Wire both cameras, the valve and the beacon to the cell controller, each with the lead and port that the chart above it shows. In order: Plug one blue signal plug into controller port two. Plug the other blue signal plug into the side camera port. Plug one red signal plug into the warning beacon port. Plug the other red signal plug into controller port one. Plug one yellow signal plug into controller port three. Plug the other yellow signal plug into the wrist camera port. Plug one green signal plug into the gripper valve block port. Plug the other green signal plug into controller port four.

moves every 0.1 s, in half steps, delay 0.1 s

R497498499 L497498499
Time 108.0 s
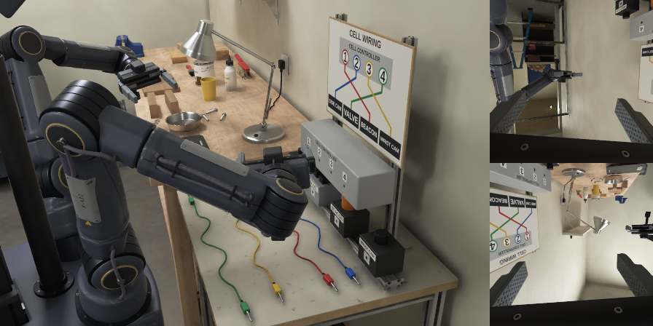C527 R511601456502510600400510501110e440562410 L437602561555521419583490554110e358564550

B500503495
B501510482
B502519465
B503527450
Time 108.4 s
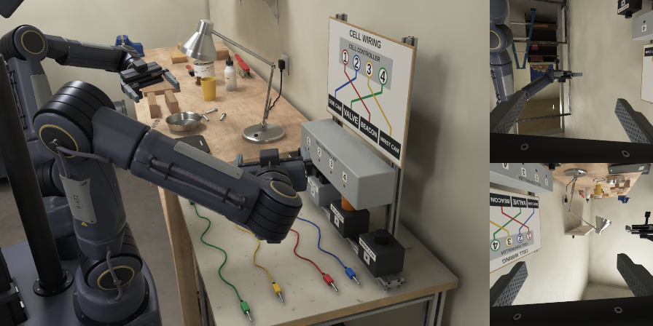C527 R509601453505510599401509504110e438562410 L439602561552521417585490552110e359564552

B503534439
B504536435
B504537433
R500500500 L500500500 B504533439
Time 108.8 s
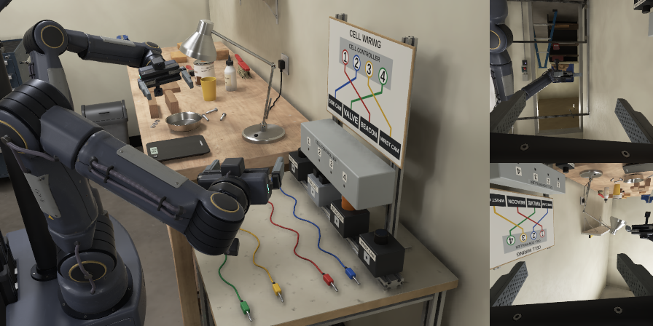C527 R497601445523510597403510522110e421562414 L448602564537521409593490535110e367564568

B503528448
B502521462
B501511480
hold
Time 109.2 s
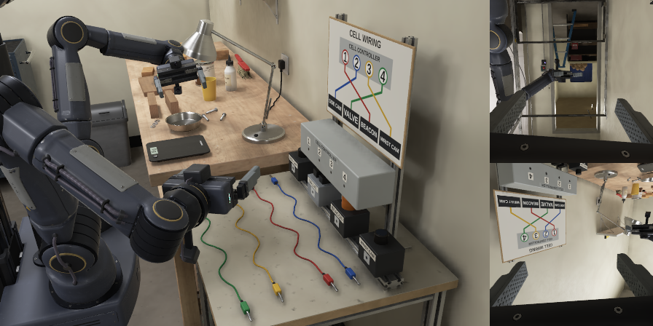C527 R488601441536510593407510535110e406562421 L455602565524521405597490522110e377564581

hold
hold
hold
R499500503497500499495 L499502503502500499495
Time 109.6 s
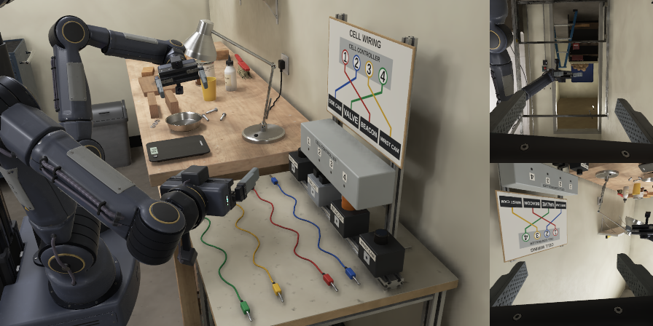C527 R488601440536510593407509536110e406562421 L456602564523521405597490522110e378564582

R506514508490498498500 L507514505507498501500
R515528517483496497487 L517528507515498504488
R524542526473494495500 L528542513525498506500
R531552532468494493486 L535550517530496508489
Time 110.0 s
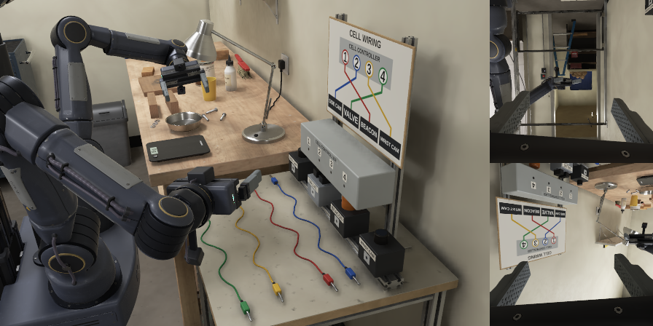C527 R491605442535518592407514533097e407562421 L458606565524529407597490522098e379565583

R532556534466494494500 L536554518532494507500
R532556534464494495492 L536556518535496508492
R533554531463494493500 L536556520535496508500
R533556531463494493492 L539556521535494508492
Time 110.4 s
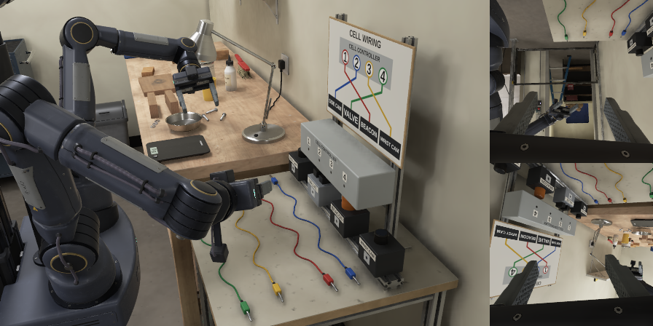C527 R498617450532539586406525523081e411562422 L467618569524552418597490522082e383566585

R533556531463494493500 L536556520534494506500
R533556531463494493493 L536556520534496506493
R533554531463494493500 L535554521533496509500
R534554530463494493492 L535554523533494509492
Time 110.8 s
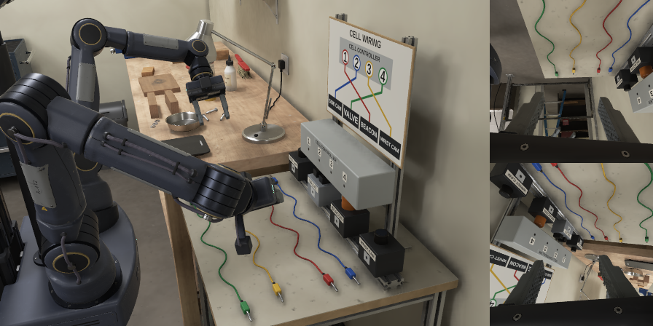C527 R506630456530560574407534510066e417562423 L475631574523571434597490523067e389568587

R534552528465494492500 L535554523534494506500
R534552528465494492492 L535554523534494506492
R534552528463494493500 L535552521535496508500
R534554528463494493492 L535552523535496508492
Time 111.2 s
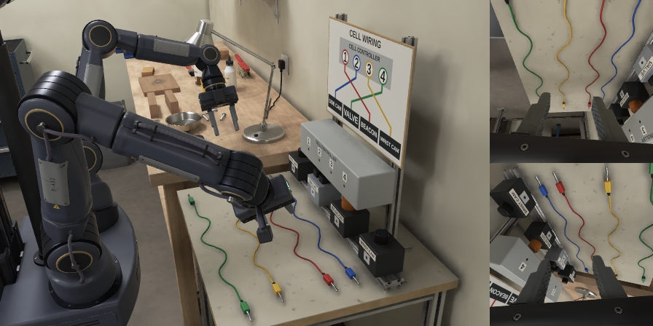C527 R514642463530576558408540495050e424563427 L483643579521587455596489524051e396569588

R534552528465494492500 L535550523534496506500
R534552528463492493494 L535552523534494506494
R534550526463494493500 L535550523534494506500
R534550526465494492497 L534550524535496508496
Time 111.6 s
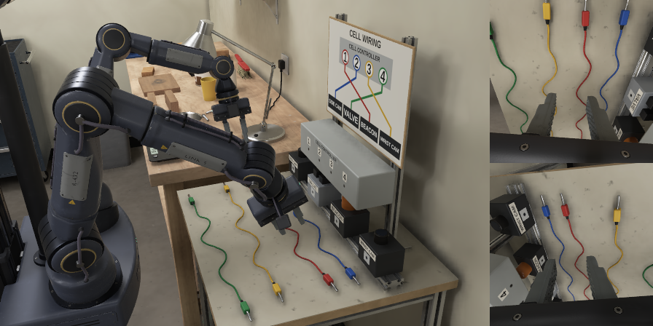C527 R522653469531587537411540479036e434564435 L491654584517596478596488524037e406572587

R534550528465494492500 L534548524533496509500
R535550527463494493500 L535548523535496508500
R535548527463494493500 L535548523534494506500
R534546526465494492500 L534548524534496506500
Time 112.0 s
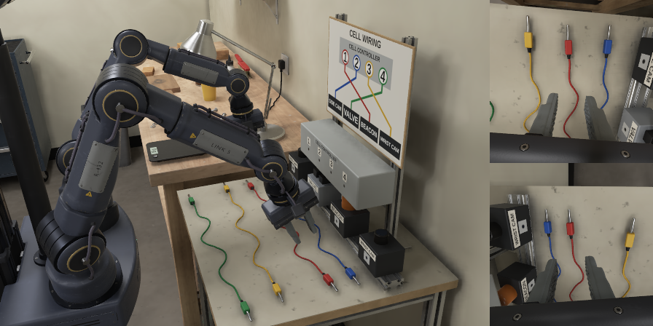C527 R530664475534593515414537465033e444567450 L500665589512599503596488524033e419575582

R534548528463492493500 L534548524535496508500
R535548527463494493497 L535548523535496508500
R535546527465494492500 L535546523534494506500e568544465
R535546527465494492500 L534544524532496507500e565550464
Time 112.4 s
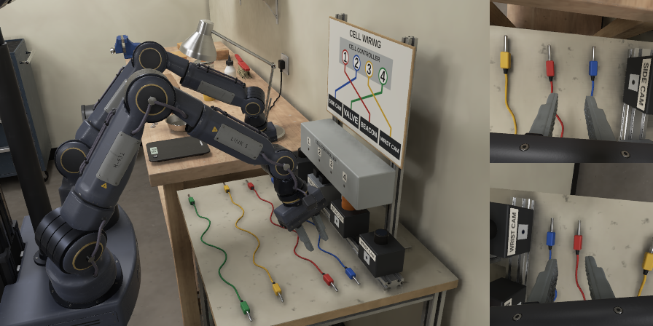C527 R538675481538592492418530452033e451574471 L508676594506596528596487524033e433582574

R534544526465494492500 L531544523532496507500e564554458
R532542525466494494500 L531542518532496507500
R526534521473494495500 L525532515527496505500
R519524515480496496500 L517522512518498505500
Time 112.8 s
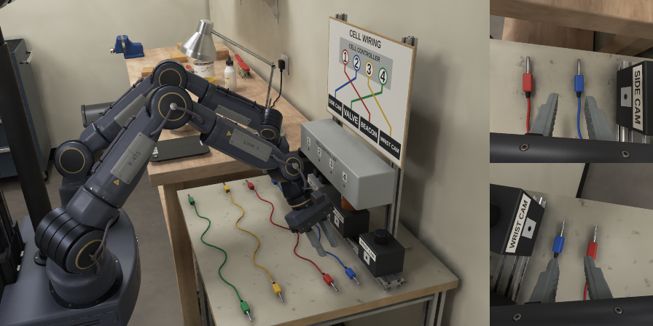C527 R545685487543586471421520441030e456588492 L515685599500587550596487524033e446593565

R510510506489498496500 L509510505510500502500
hold
hold
hold
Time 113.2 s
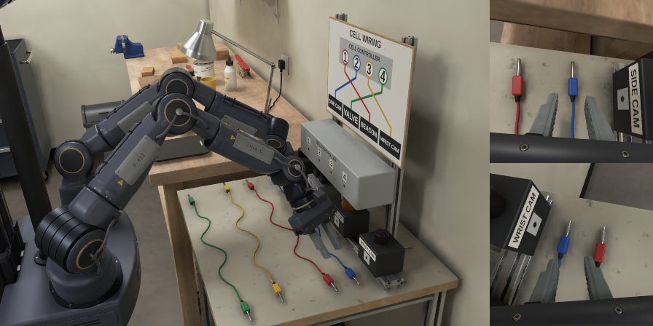C527 R548687488545583466422517439030e456595499 L517687600498583555596486524033e450598562

hold
hold
R496498497 L497498499
L496496500
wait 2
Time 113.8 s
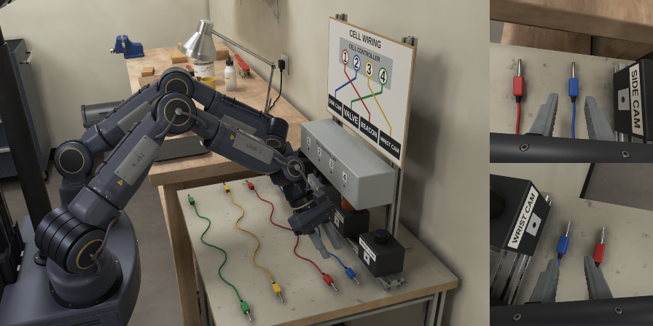C527 R547687488545583466422517439030e456595499 L517687600498584555596486524033e450598562

R498498496 L499498498
hold
R510504493 L499506507
R532512487 L501516524
R547528482 L504530536
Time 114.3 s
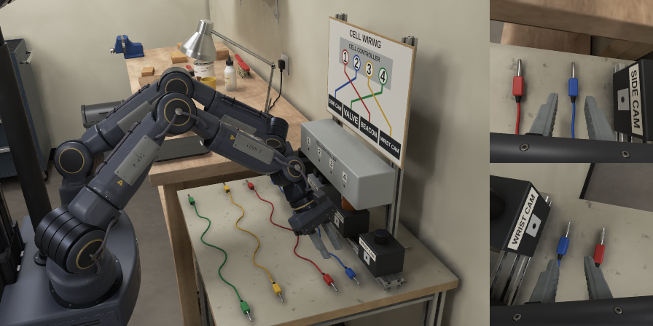C527 R548687487545583466423517439030e457595498 L517688601498584555596486524033e450598562

R548542479500502500500 L505542533
R536546483 L501544524
R518540487 L497538512
R504526494 L495522504
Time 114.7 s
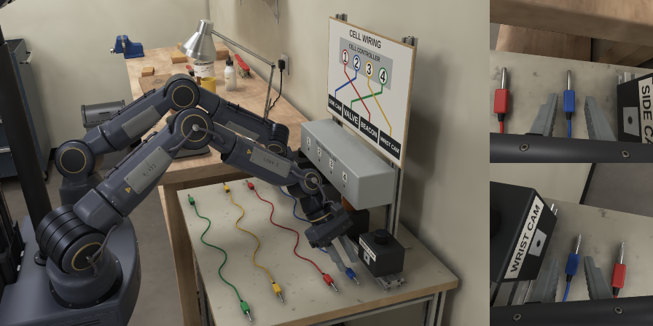C527 R558696484544583465422516440030e466604496 L518696608498584555596487524033e453604565

R498512496
L499500498
L499498498
R497498499500500500470 L499498498500500500468
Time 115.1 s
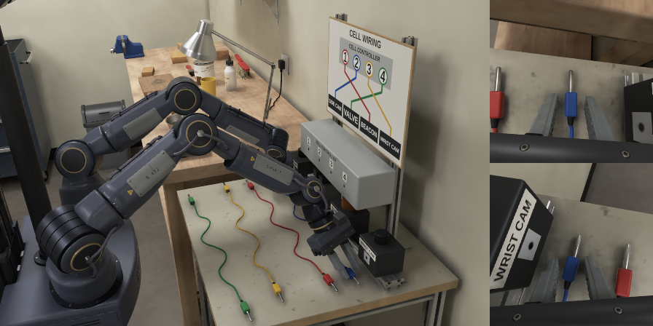C527 R558699483544583465422517440030e467607496 L517699608498583555596486524033e454606566

hold
hold
hold
hold
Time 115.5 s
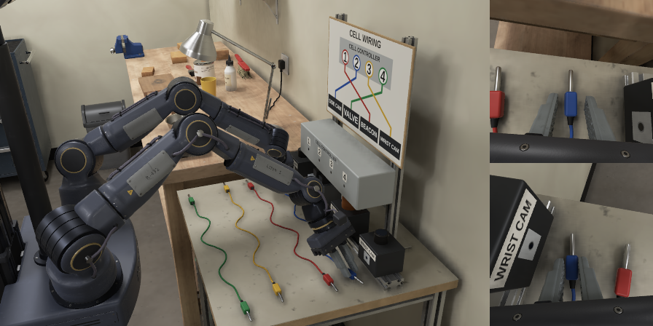C527 R558699483544583465422517440014e467607496 L517699608498584555596486524030e454606566

hold
hold
hold
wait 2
R492482497500496500500 L496490500500508500500
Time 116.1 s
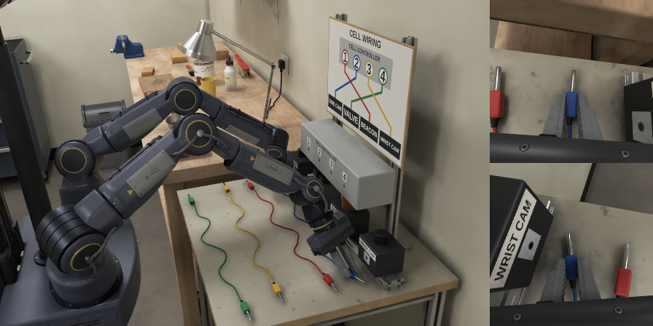C527 R558699483544583465422517440014e467607496 L517699608498584555596486524014e454606566

R484464499502490499500 L492482497501518502500
R473448509502482499500 L487472495502528504500
R462446518500476500500 L487470495502534504500
R454450529500474500500 L489474496502534504500
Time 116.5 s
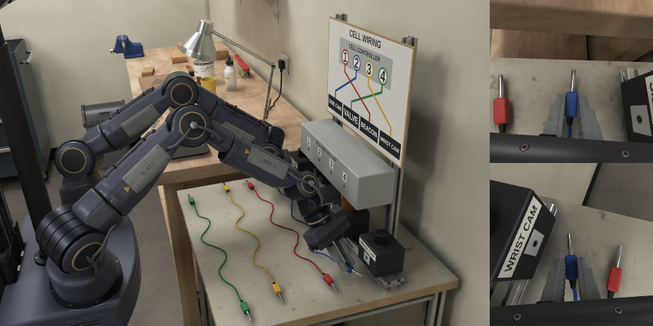C527 R555693483547583469427517434014e463599494 L516696608504583555599488512014e451601566

R452456534502472499500 L491478495502536504500
R452458534503472501500 L493484495502536504500
R452458534503472501500 L494488492504534503500e479478512
R453460536500472500500 L494492492504534503500
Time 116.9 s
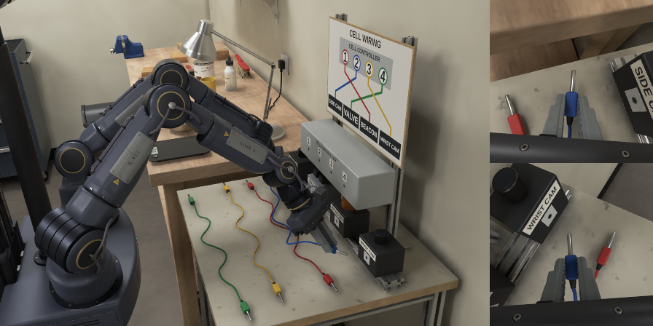C527 R546683490553583480442518421014e454586492 L515692607516583554598490485014e445592567

R454460538500472500500 L494492492503536505500
R456458541502470499500 L494490492503536505500
R459460544502470499500 L494492492502536504500
R465462552502470499500 L494492492502536504500
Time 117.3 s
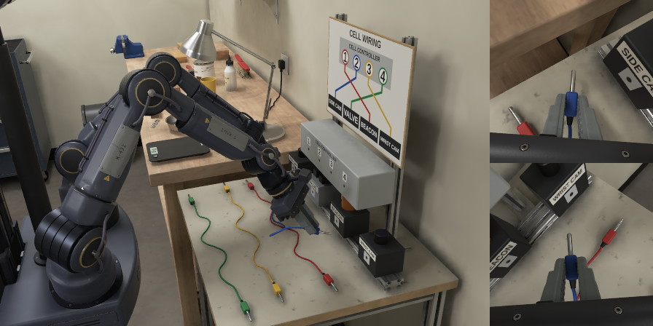C527 R536675499556583493460519410014e445576486 L514690606527582550591494460014e441588569

R470464561502472499500 L494492492502536504500
R477466569500472500500 L494492492502534504500
R483466575501472502500 L494492492504534503500
R486468578503472501500 L495492489504536503500
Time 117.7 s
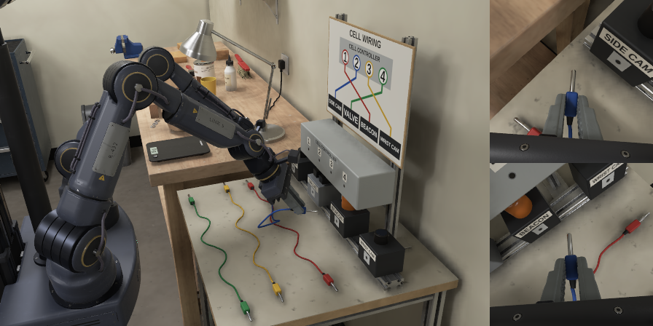C527 R530667512556582505481519404014e440571481 L513689604537583542578497437014e436584573

R487468579504470498500 L493490490502536504500
R485468580502470499500 L493490490502536504500
R485466580502472499500 L493492490502536504500
R486468578502472499500 L493494490502534504500
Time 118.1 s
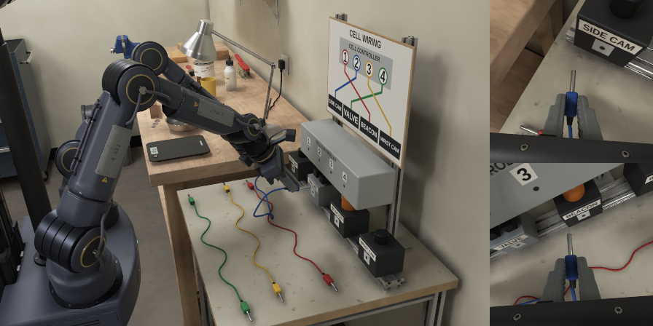C527 R527659531553582520505520402014e442571479 L512687602546583532555501417014e430582579

R489468579502472499500 L493494490503536505500
R504478569502476499500 L503494492502534504500
R519488558503482501500 L513498496502532504500
R530500534503490501500 L530504503503520501500
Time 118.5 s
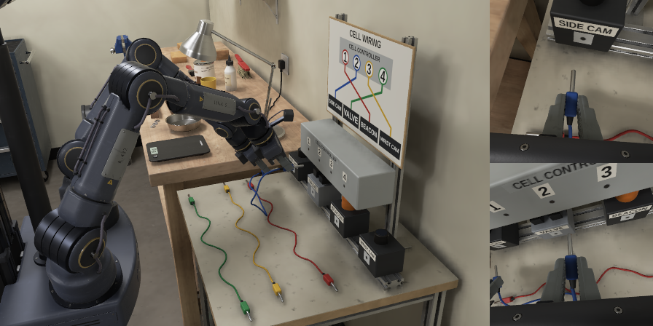C527 R526654546550582529521521405014e446573479 L511686601550584522535504406014e425582586

R530502517 L537508507
R517502503 L524504504
L506500499500500500500
hold
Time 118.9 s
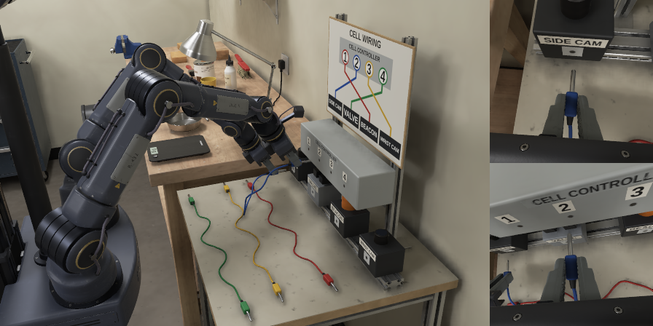C527 R532655551548582532526522406014e451578481 L518688602551584518526505404014e427588591

hold
L499498498
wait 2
L501496497
hold
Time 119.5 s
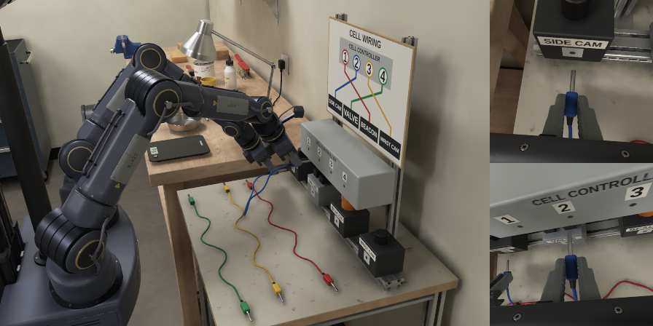C527 R532655551548582532526522406014e451578481 L518688602551584518526505404014e427588591

hold
hold
R510498497 L508500503
R521498499500498500500 L518500509500502500500
